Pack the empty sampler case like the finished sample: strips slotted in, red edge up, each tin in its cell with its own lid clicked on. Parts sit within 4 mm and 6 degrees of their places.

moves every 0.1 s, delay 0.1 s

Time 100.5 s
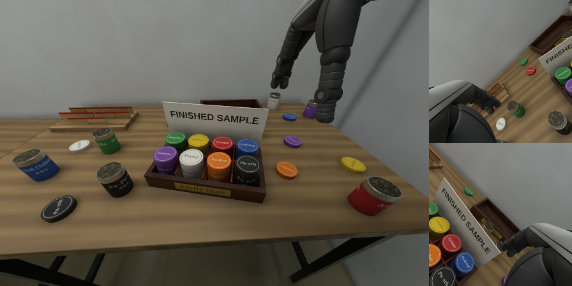C538 R530518302500600500492500600096t515488623i521606624m504606625e601496275 L430503282500600500508500400096t515512623i521394624m504394625e380503240 E495539

hold
R500498500 L500498499
R500494499e498499504 L500494499e500494498
R500488498e497496505 L500488498e501489497
R500483497501500500500e497491503 L501483498501500500500e501484496
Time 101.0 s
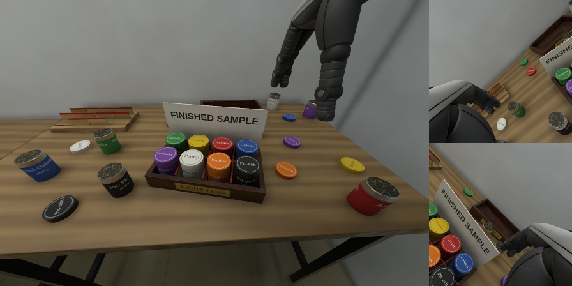C538 R530517302500600500492500600096t515488623i521606624m504606625e600497276 L430502282500600500508500400096t515512623i521394624m504394625e381504240 E495539

R500479498e497487501 L500479498e502481496
R500474499e495484500 L500474499e503478497
R500472500e494483499 L500472499e505477499
R500477500e496484498 L500477500e504479498
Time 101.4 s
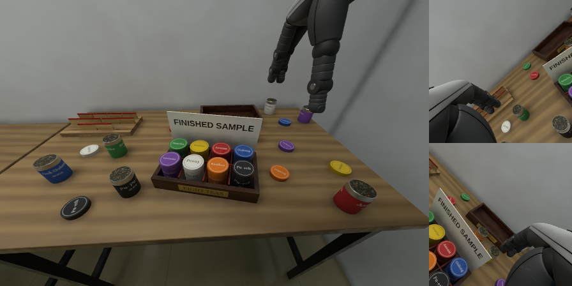C538 R530516306500600501492499600096t515488623i521606624m504606625e598501281 L429501287500600501508501400096t515512623i521394624m504394625e381504244 E495539

R500480500e498485497 L500480500e502481498
R500479500e498484497 L500480500e502481498
R500480500e498483496 L500479500e502481497
R500481500e498484497 L500481500e502482497
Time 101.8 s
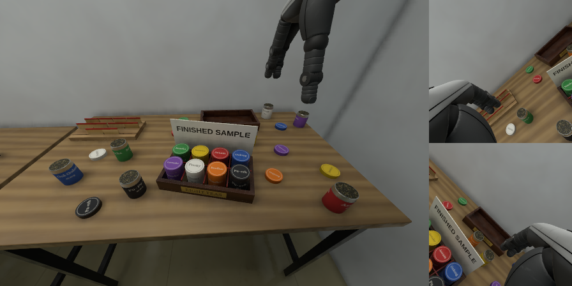C538 R529516311500600501492499600096t515488623i521606624m504606625e596503285 L429501291500600501509501400096t515512623i521394624m504394625e382505248 E495539

R500482500e498485497 L500482500e501482497
R500480500e498483497 L500480500e502481497
R500480500e498483496 L500479500e502481497
R500480500e498484497 L500480500e502482498
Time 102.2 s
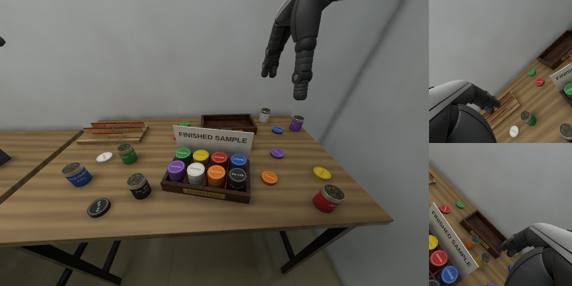C538 R529516315500600501492499600096t515488623i521606624m504606625e595504288 L429501295500600501508501400096t515512623i521394624m504394625e383505251 E495539

R500480501e498484497 L500480501e502481498
R500479501e498483497 L500479501e502480498
R500479500e498482497 L500479500e502480497
R500479500e497482497 L500479500e502480498
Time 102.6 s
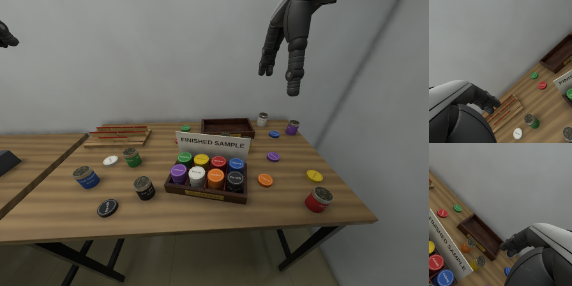C538 R529517320500600501492499600096t515488623i521606624m504606625e594507291 L428502300500600501508501400096t515512623i521394624m504394625e383506255 E495539

R500479501e497483498 L500479501e502480498
R500478501e497483498 L500478501e503479498
R500479501e497484498 L500479501e503480498
R500481501e496485499 L500480501e502481499
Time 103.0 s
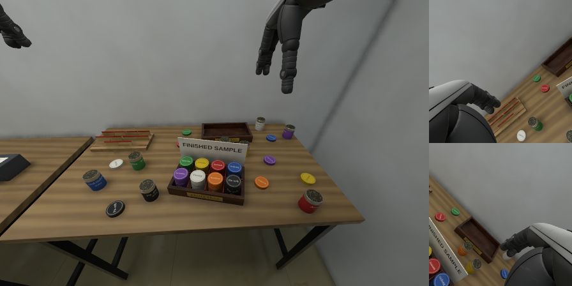C538 R528517324500600501492499600096t515488623i521606624m504606625e592509294 L428502304500600501508501400096t515512623i521394624m504394625e384507258 E495539

R500483501e497486500 L500483502e501482498
R500486501e498488500 L500486502e499483497
R500492501499500500500e497495502 L500492501499500500500e499489498
Re497501503 L500497501
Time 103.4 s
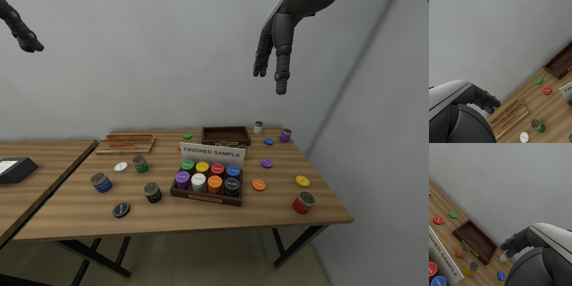C538 R528520328500600500492500600096t515488623i521606624m504606625e590512298 L428505309500600500508500400096t515512623i521394624m504394625e384508261 E495539

R500500502
hold
hold
hold
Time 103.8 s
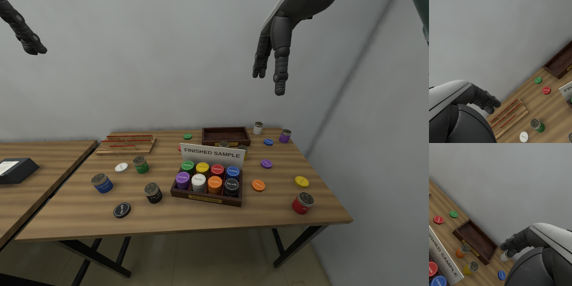C538 R528520329500600500492500600096t515488623i521606624m504606625e590513298 L428505309500600499508499400096t515512623i521394624m504394625e384508260 E495539

hold
B503500496
B510500485
B520500469
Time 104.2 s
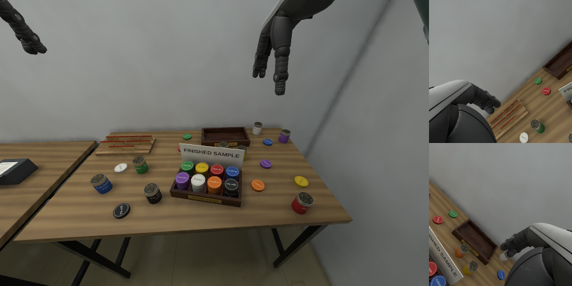C538 R528520329500600500492500600096t515488623i521606624m504606625e590513298 L428505309500600500508500400096t515512623i521394624m504394625e384508260 E495539

B531499454
B539499442
B544499435
B545498432
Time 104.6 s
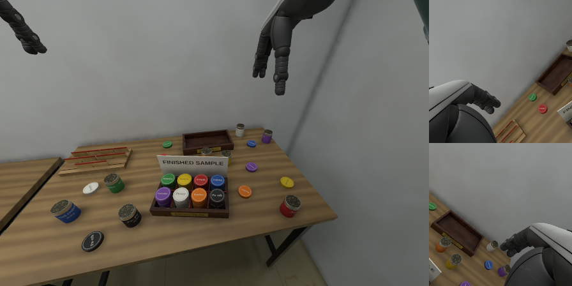C538 R528520329500600500492500600096t515488623i521606624m504606625e588513298 L428505309500600500508500400096t515512623i521394624m504394625e384508255 E495539

B545498433
B541498438
R500500500 B535499447
B526499460
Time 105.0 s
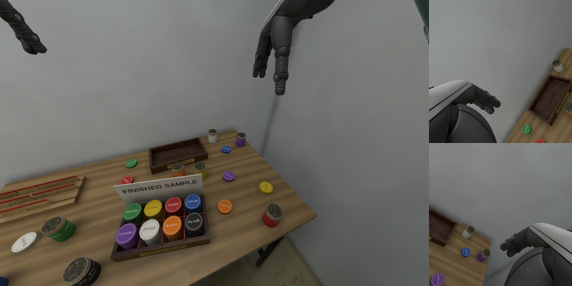C538 R528520329500600500492500600096t515488623i521606624m504606625e588513297 L428505309500600499508499400096t515512623i521394624m504394625e384508255 E495539

B516500475
hold
hold
hold
